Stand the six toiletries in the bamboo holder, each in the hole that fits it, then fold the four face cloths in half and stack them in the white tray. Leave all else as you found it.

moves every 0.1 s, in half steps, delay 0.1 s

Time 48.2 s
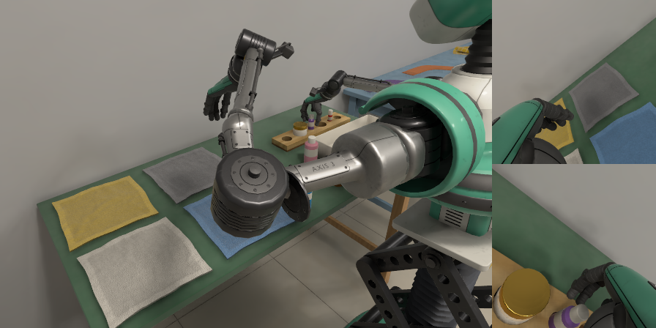C532 R557657583500600500442500581047t514515624i524578625m506577625r490541562l478540556e638603511 L486589444500600500562500422096t515512623i521394624m504394625r487393622l472396602e495569344

Rr500500502
Rr500500502
Rl500500501
Rr500499501
Rr500499501
R500492500t501495500i500505500m500505500l501499501
R500480500e504488508
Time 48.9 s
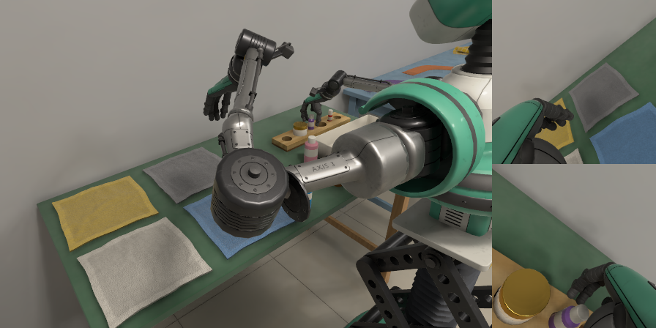C532 R557657583500600500442500581048t514515624i524578625m506578625r490540566l478540558e638603511 L486589444500600500562500422096t515512623i521394624m504394625r487393622l472396602e495569344

R500462500
R500448500m500502500
R499430497
R499416496
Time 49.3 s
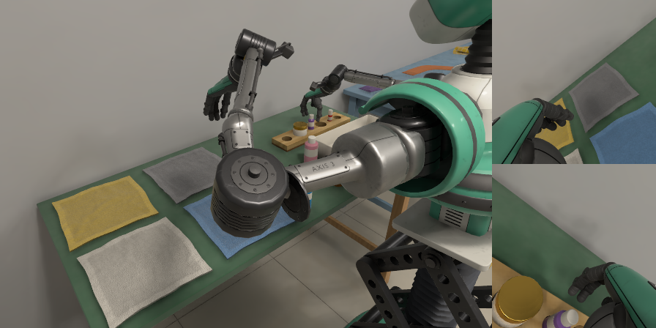C532 R556651583500600500442500582057t515511624i524583625m506583625r490540566l479539559e639601512 L486589444500600500562500422096t515512623i521394624m504394625r487393622l472396602e495569344

R496416480
R491428453498496499500
R488452429498494499500
R484476416500494500500
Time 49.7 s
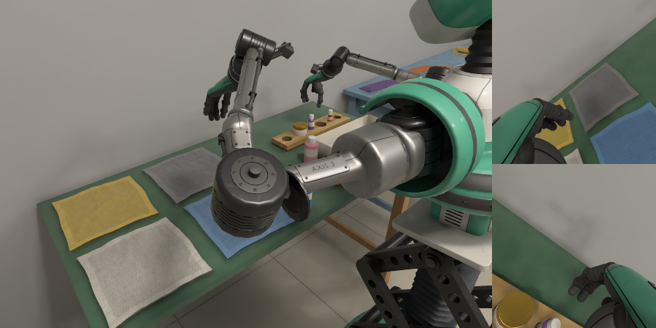C532 R556633578500600500441500581058t515510624i524583625m506583625r490540566l479539559e642597514 L485589444500600500562500422096t515512623i521394624m504394625r487393622l472396602e495569344

R482494409500494500500e526510498
R482502404498492499500
R482504404498492499500
R482502404498492499500
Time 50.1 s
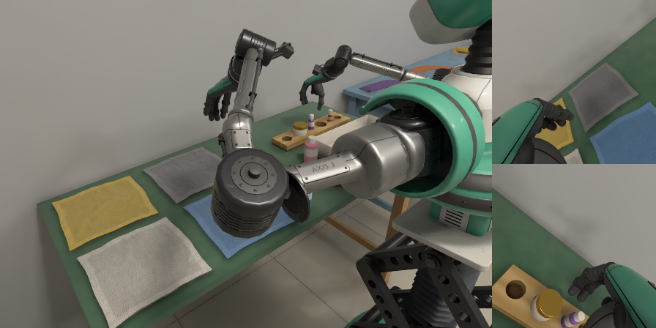C532 R552630559500600501438499578058t515510624i524583625m506583625r490540566l479539559e648599514 L486589444500600500562500422096t515512623i521394624m504394625r487393622l472396602e495570344

R484502405499492497500
R483500407499492497500
R481500406498494499500
R481502406498494499500
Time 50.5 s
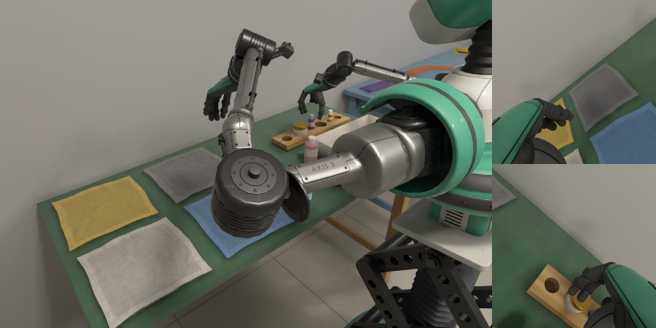C532 R550630542500600501434500575058t515510624i524583625m506583625r490540566l479539559e648602512 L486589444500600500562500422096t515512623i521394624m504394625r487393622l472396602e495570344

R481502406500492500500
R483500407500492500500e482508497
R482500404498492499500
R483498407498492499500
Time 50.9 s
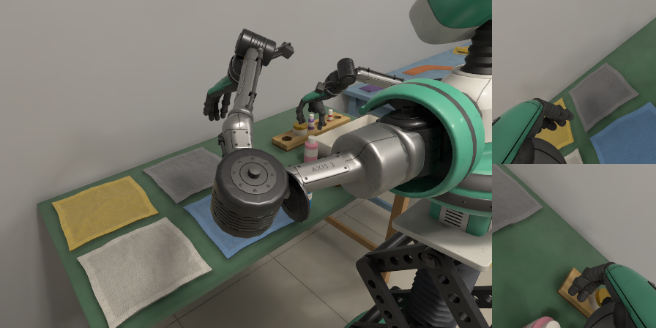C532 R546630519500600501430499571058t515510624i524583625m506583625r490540566l479539559e645605511 L486589444500600500562500422096t515512623i521394624m504394625r487393622l472396602e495570344

R483500407498492499500
R483500407500494500500
R481500406500494500500
R482500404498492499500
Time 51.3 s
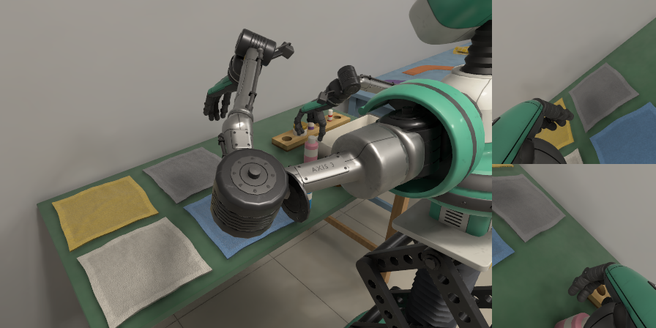C532 R542630499500600500426500567058t515510624i524583625m506583625r490540566l479539559e638608509 L486589444500600500562500422096t515512623i521394624m504394625r487393622l472396602e495570344

R484500405498492499500
R483500407500494500500e448508480
R483504407500494500500e446506477
R482512409500492500500
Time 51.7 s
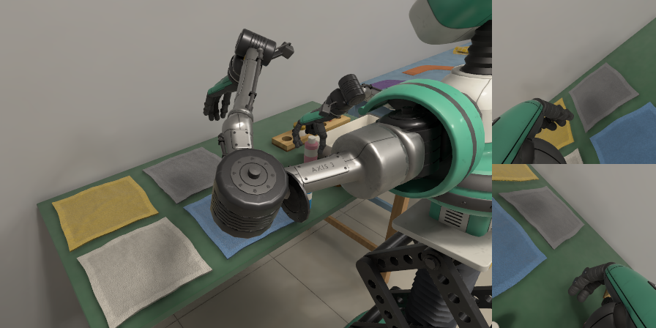C532 R539630481500600500423500564058t515510624i524583625m506583625r490540566l479539559e628611504 L486589444500600500562500422096t515512623i521394624m504394625r487393622l472396602e495570344

R486532422
R490560445499496497500
R495576469
R498576487500498500500
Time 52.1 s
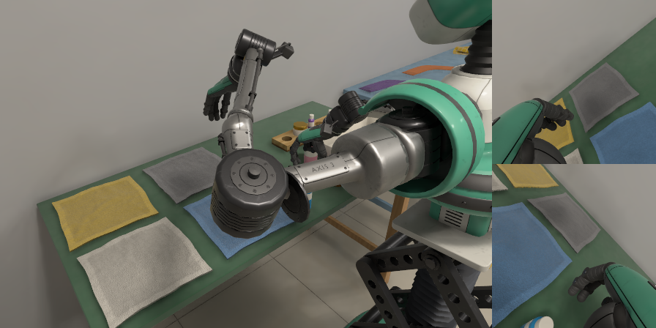C532 R536637463501600500420500561058t515510624i524583625m506583625r490540566l479539559e620614498 L485589443500600500562500422096t515512623i521394624m504394625r487393622l472396602e495570344

R501568498
R502556501e520510498
R502544501e515506500
R499532502
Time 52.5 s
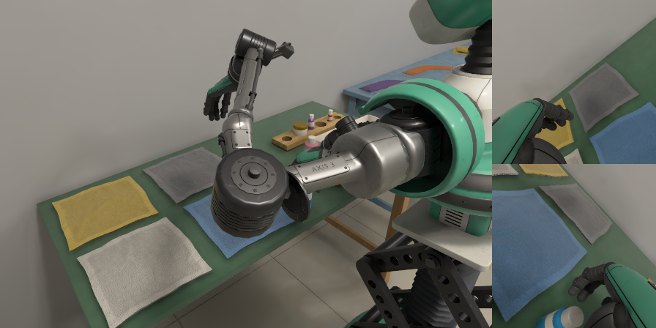C532 R536652461501600500420500560058t515510624i524583625m506583625r490540566l479539559e624619496 L486589444500600500562500422096t515512623i521394624m504394625r487393622l472396602e495569344

R500520500
R500506500
hold
hold
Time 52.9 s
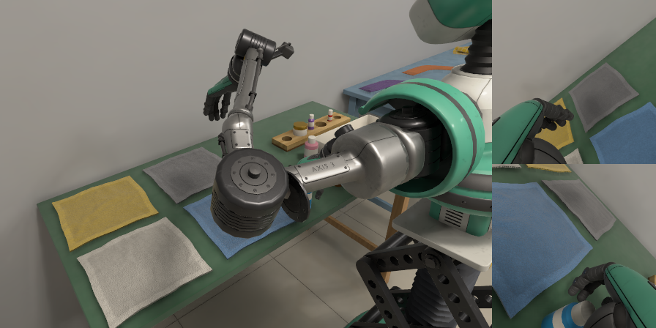C532 R536656461501600500420500560058t515510624i524583625m506583625r490540566l479539559e625620496 L485589444500600500562500422096t515512623i521394624m504394625r487393622l472396602e495569344

R502500501t500504500i500497500m500497500
R503500503t500506500i500495500m500495500
Ri500495500m500495500
Rt500505500i500495500m500495500
Rt500504500i500495500m500495500
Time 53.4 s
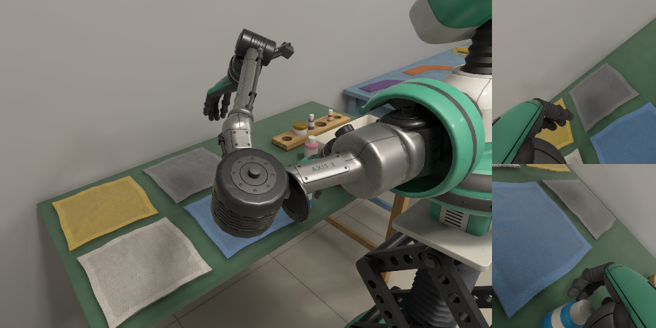C532 R536656461500600500420500560049t515515624i524579625m506579625r490540566l479539559e626620496 L486589444500600500562500422096t515512623i521394624m504394625r487393622l472396602e495569344

Ri500495500m500495500
Rt499503500i500495500m500495500
Rt499503500i500496500m500495500
Rt500504500i500496500m500495500
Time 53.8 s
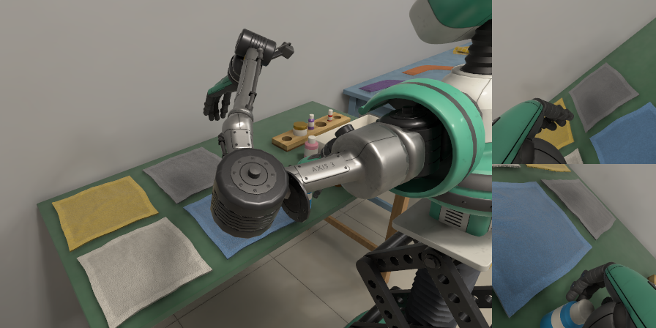C532 R536656461501600500420500560039t515519624i524573625m506573625r490540566l479539559e626620496 L486589444500600500562500422096t515512623i521394624m504394625r487393622l472396602e495569344

Rt500504500i500496500m500495500
Rt500504500i500496500m500495500
Rt500504500i500496500m500495500
Rt500504500i500496500m500495500
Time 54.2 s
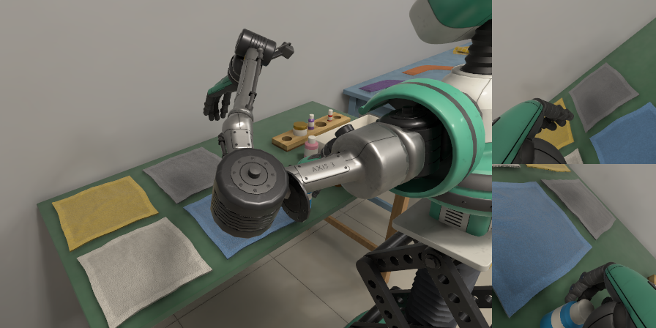C532 R536656461501600500420500560030t515523624i524568625m506567625r490540566l479539559e625620496 L486589444500600500562500422096t515512623i521394624m504394625r487393622l472396602e495569344

Rt500499500i500495500m500499500
Rt500504499i500499499m500498499
Rt501511498i499497499m500496498r500500498l500500498
R500498500t501513497r500500497
